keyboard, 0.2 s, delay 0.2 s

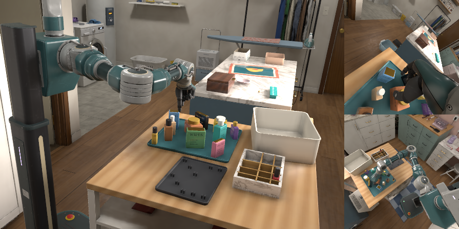R 61 491 1341, 1 100 3, 20 -3 98, 33, tips 15 14 124, 15 80 125, 6 43 74, -10 40 66, -21 39 60. Base. Camera 618, 2 37 93, 100 -4 0

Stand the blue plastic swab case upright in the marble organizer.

> a5 f7 w7 q2 x1
